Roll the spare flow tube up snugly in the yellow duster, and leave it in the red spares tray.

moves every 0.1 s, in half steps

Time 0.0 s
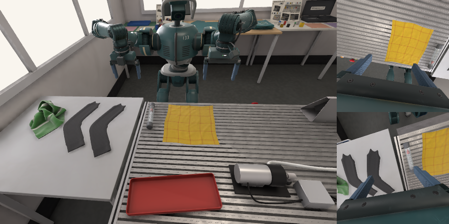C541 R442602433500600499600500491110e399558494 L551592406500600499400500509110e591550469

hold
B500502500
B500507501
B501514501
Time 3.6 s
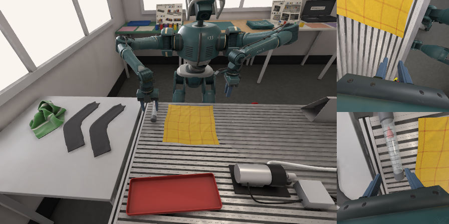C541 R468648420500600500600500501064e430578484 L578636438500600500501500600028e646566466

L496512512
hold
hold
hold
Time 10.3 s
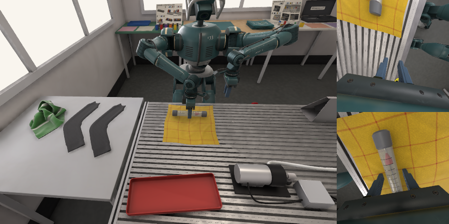C541 R524659423500600500492500400052e466576461 L577638439500600500507500600028e646566466

R496442501500500500495
R481442518
R462464540500500500493 L494504500
R443486560500500500492 L459520505
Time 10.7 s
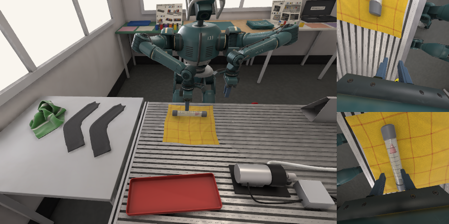C541 R519649428500600499492500400039e460570465 L576638439500600500507500600028e645566466

R431500573500500500493 L420538509
R425506578502500499492 L399548510
R428510576502500499493e426492554 L399552510e403514453
R445520559 L422552508
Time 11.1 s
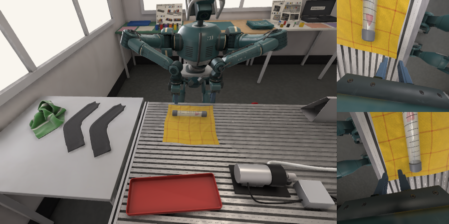C541 R504650443501600499492499400028e443568475 L556648441500600500508500600028e628569455

R464532539 L449554506
R482548520 L475558503
R494554507 L492558501
R500536500 L499538498
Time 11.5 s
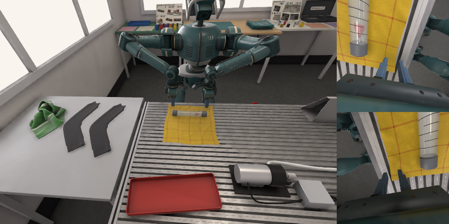C541 R500660447500600500492500400028e439572477 L551660442500600500508500600028e620575451

L499514498
R500500500 L500500500500502500500
hold
hold
hold
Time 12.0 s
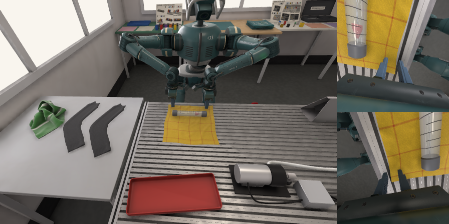C541 R500661447500600500492500400028e439573477 L551661442500600500508500600028e620576451

R500502500 L500502496
R500504500 L499504492
R499506498 L500506494
R500506500 L499506498
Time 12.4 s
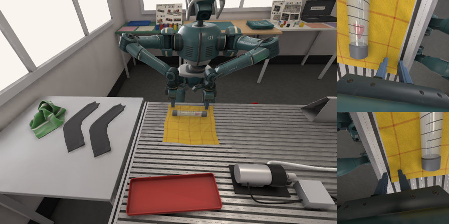C541 R500661447500600500492500400028e439573476 L551661441500600500508500600028e620577451

R500506500 L500508500
R500506500 L500508500
R500506500 L500506500
R500506500 L500506500
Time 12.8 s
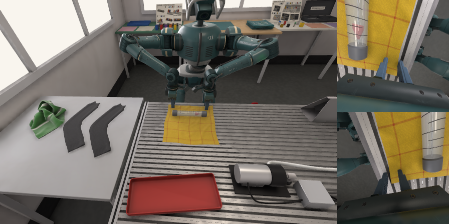C541 R500662447500600500492500400028e440574476 L551662441500600500508500600028e619577451

R500506500
R500508500
R500506500
L500508500
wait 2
R499506498503500501486 L501506497502500499490
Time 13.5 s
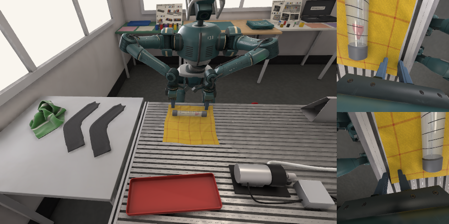C541 R500662447500600499492499400027e440574476 L551662441500600500508500600027e619577451

R499506492 L500506494502500499490
R500506487503500501473 L500506489502498499490
R498506488 L500506487502500499491
R499506492 L500506489502500499493
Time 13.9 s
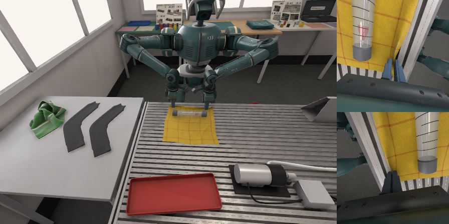C541 R500662445499600500492500400002e441574475 L551662439500600500508500600008e619578450

R499506496
L500506500500500500495
hold
hold
hold
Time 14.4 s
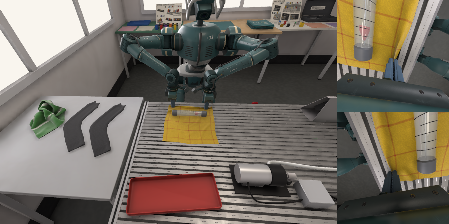C541 R500662444499600500492500400002e441574475 L551662438500600500508500600002e619578450

R497482493 L501482497
R496458484 L500456494
R496444474499500498500 L498444484
R496448467 L498450473
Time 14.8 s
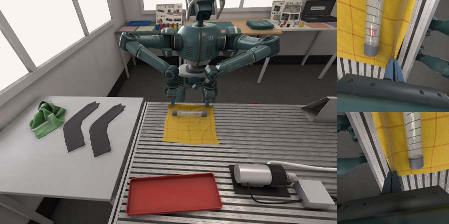C541 R500654440500600500492500400002e440572476 L551654436500600500508500600002e620575451

R495458457 L498458460
R496466450 L496466450
R495478446504500500500 L495478446504500500500e484498497
R494488445508500499500 L495490446508500499500e476506494
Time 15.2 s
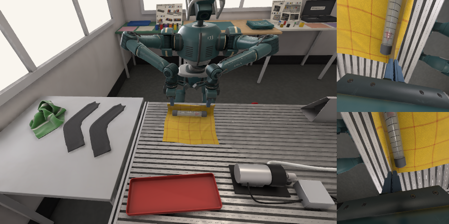C541 R499648430500600503492503400002e442570475 L550648426500600503508497600002e618574451

R494502445513500500500 L497502446511500500500e470518490
R495512446515500499500 L495512448515500499500
R498522454516500498500 L498522454518500497500
R496526461519500499500 L497528463520500497500
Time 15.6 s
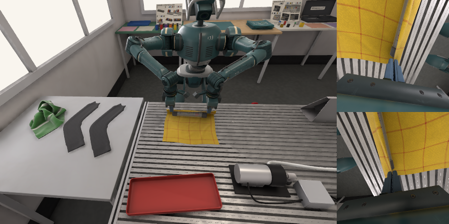C541 R498650421501599513492513401002e450575468 L549650417501599513508487599002e611579449

R497530469521498499500 L497530469521500499500
R498530473521498499510 L498530473521500499510
R499520481515500499508 L499518481513500500508
R500506487506500500514 L498508488504500500512
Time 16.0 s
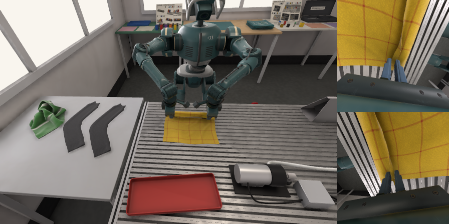C541 R497655415502596527492527404009e459582462 L549655411502596527508473596009e602587447

R498500490 L499502492
R500496489498500501508 L498498490497500499509
R500480487496502500500 L499480485496500500500
R499460485494500500503 L498460484494500500503
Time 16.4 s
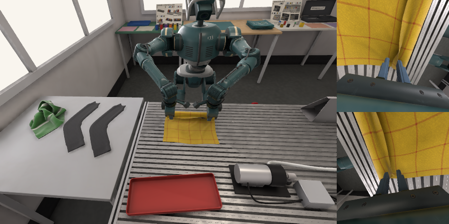C541 R498654413502597526492526404021e460582462 L549654409502597526508474596021e600588448

R496448484492500501500 L498448484494500500500
R498452484492500501500e503470503 L498452484494500500500
R498470490 L498470490
R500488496
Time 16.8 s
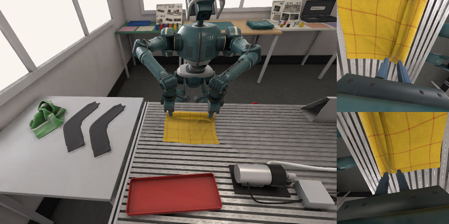C541 R497644410502598521492521403024e460577463 L548644406502598522508478597024e599583448

hold
hold
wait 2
R502500499499500496503 L507500502498498501504e511488500
R513496501487504477500 L540496510496490500500
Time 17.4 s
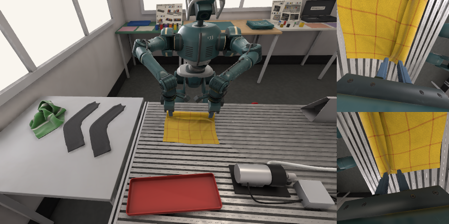C541 R498644410504598520493520402027e460577463 L549644406501598521507479598028e600582448

R525488503477506455506 L577492518493482498507
R531480503470508443500 L598490523490478497500
R533478503469510439500 L600490527490478497505e612470526
R533480503469516441500 L597492525492478497500e603472534
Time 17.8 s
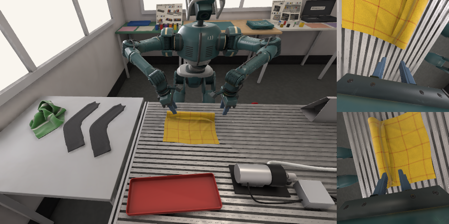C541 R504641410543590498491503400030e442580472 L569643411501599514491486599037e622576451

R530480501472520442500 L599492525492478497504e598478540
R530478501473524444500 L599492525492478497500e593488544
R528478500474528443500 L599492525493478498504e589490550
R527478503475532445500 L599492525492478497500e585492556
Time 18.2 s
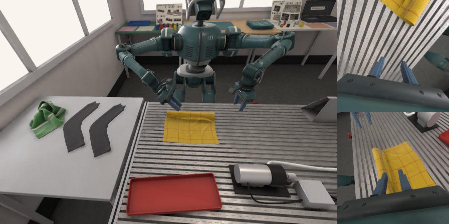C541 R509637411569568476475492404030e428589485 L587641416500600509477492597045e642573461

R524480502478534446500 L599492525492478497504e580496560
R524480502482538447500 L599492525492478497500e575498564
R522484502485542450500 L598490523492478497504
R522486502488546451500 L598490523492478497500
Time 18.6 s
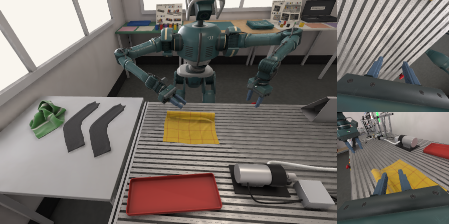C541 R515633412578531445444495418030e422599494 L610639421501600502460499592053e658573474

R520488503489548455500 L598492523490478497505
R521492505491552459500e513514482 L601494524490478497500
R520496507492556467500e522524468 L599492525492478497504
R518508508494562479500e539536449 L599492525492478497500
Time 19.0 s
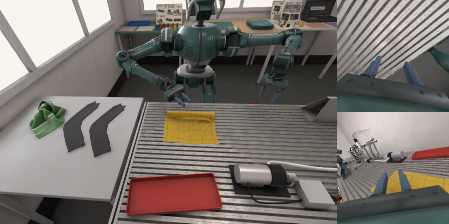C541 R520631413557507418418510444030e424603492 L631637427503600495446506584062e670578490

R516514509496564491500e560542432 L592492523492480497500
R514518510501566502500e579546421 L559496514495486498500
R511522511506566511500 L521498505
R509524512510562520500
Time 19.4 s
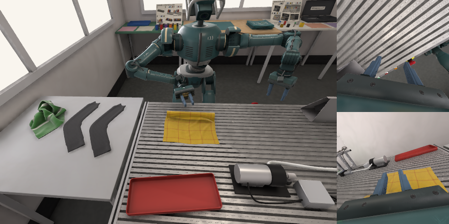C541 R522635415514509401401509487030e439612477 L641636429505600492439509579062e675582500

R507526512510556522500
R505534509508536514500
R503542503
R500548500 L500500500
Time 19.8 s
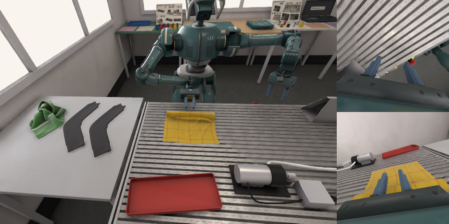C541 R523643417492514401400500508030e454620470 L641636429505600492439509579062e675582499

R500548500
R499530498
R499512498
hold
